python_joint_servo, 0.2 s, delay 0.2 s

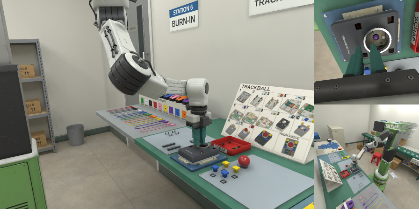R joints 108 63 -128 126 45 -79 121, 580 -226 78, 0 0 -100, 100 1 0, 18. Torso joints 578. Base. Camera 15 -918 440, 47 86 -22, 87 -49 -5
arm.servo_j([1.881, 1.107, -2.235, 2.196, 0.793, -1.383, 2.116])
arm.gripper.move(0.018)
torso.move(0.578)
base.move(0.000, 0.000, 0.000)

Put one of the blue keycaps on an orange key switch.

arm.servo_j([1.920, 1.166, -2.188, 2.047, 0.896, -1.271, 1.925])
arm.gripper.move(0.027)
torso.move(0.579)
